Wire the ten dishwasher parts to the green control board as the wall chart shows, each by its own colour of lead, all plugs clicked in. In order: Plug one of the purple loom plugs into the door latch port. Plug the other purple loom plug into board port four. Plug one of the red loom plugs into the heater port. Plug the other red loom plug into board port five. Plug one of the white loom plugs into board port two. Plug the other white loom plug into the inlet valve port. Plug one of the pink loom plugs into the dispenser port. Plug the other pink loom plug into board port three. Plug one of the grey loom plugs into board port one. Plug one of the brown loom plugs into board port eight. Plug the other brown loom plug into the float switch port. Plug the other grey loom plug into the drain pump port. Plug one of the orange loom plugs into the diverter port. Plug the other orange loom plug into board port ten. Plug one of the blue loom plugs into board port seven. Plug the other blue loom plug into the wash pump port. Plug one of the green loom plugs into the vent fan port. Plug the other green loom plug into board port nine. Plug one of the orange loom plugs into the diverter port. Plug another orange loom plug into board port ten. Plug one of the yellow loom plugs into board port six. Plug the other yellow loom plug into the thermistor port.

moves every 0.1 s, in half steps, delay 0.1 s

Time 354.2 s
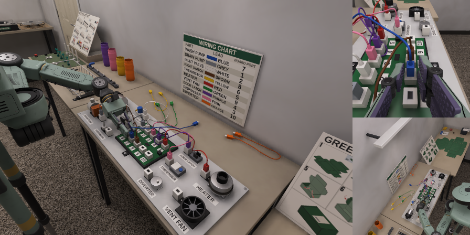C535 R445634420559544432424500435023e320585453

R486406519523508507500e497432470
R503394497529510509500e512444486
R510396498530510511500e523472507
R533412508528510511500e556484536
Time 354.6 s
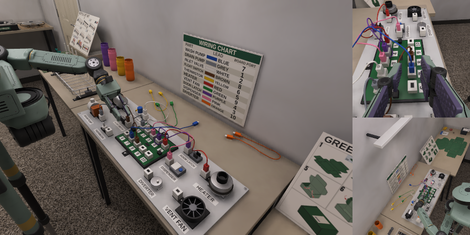C535 R442617424554555436421505438030e320576449

R562432517528512511500e593488561
R588460521528512511500e624496574
R599482526528512511500e639504572
R604494527528512511500e651508561
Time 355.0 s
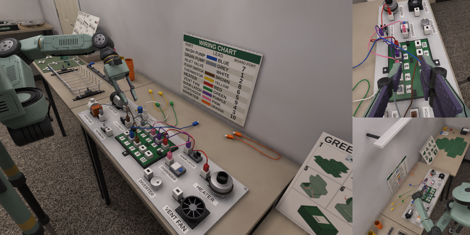C535 R453603428543572446416510446030e337573459

R605498529529512512500e656510547
R608498529529512512500e659508531
R609498527529514512500e660502512
R607498527528514514500e657502497
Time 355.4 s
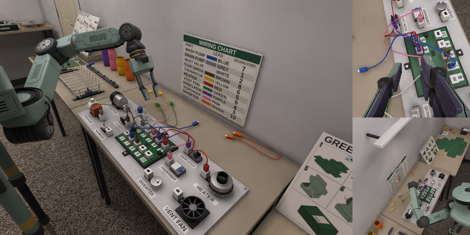C535 R474602434531585457410511457030e368575470

R607498527528514514500e653496480
R605500529528514514500e642484463
R604504527528514514500
R601514525526514515500
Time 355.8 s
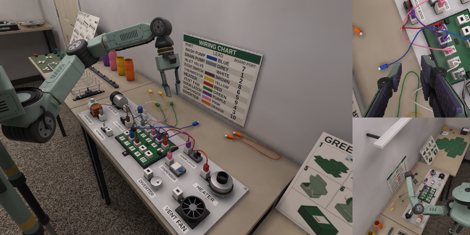C535 R496601440518594471405508469030e400574467

R592532522526514515500
R569564518522514514500
R543584511518512510500
R519564506512506505500
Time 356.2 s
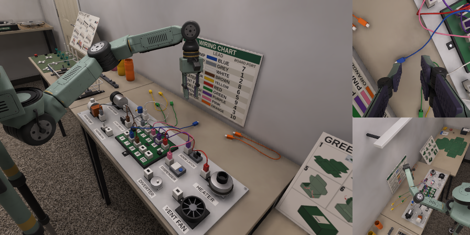C535 R514610444503599487402500481030e427575454

R506524502
R500502500
hold
R500502500500508500500
